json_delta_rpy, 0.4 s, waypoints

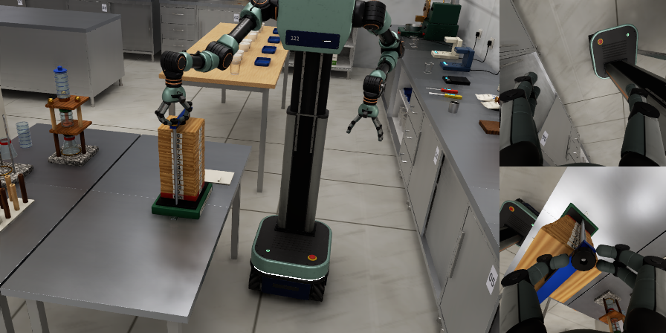R 619 -450 402, 0 -1 -100, 72 -69 1, 36, tips 0 -27 129, 12 26 131, -12 26 130. L 124 281 251, 0 0 -100, -27 -96 0, 126, tips 0 75 145, 12 -74 147, -12 -74 147. Base. Camera 2212 133 1085, -88 -16 -45, -20 98 4

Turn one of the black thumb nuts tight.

{"right": {"position": {"x": 0.2, "y": -0.8, "z": -0.2}, "rotation": {"roll": 0.0, "pitch": 0.0, "yaw": -0.2}, "grip": 0.20, "thumb": {"thumb_x": 0.0, "thumb_y": 6.0, "thumb_z": 0.0}, "index": {"index_x": 0.0, "index_y": -5.0, "index_z": 0.0}, "middle": {"middle_x": 0.0, "middle_y": -4.0, "middle_z": 1.0}}, "left": {"position": {"x": 0.0, "y": 0.1, "z": 0.0}}}
